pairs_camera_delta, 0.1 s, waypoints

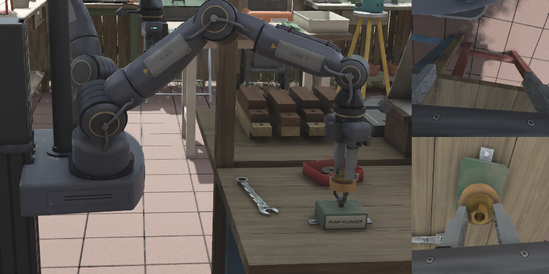R 307 76 1499, -2 96 29, 38 28 -88, 32. L -157 -216 1950, -2 96 29, -20 -29 94, 110. Base. Camera 629, 2 -96 -29

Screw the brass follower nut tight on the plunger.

R: position x=+0 y=-3 z=+0 rotation rx=+0.5 ry=-23.2 rz=-7.0 | L: position x=+0 y=+0 z=+0 | base forward=-1 left=+0 turn_left=+0.0
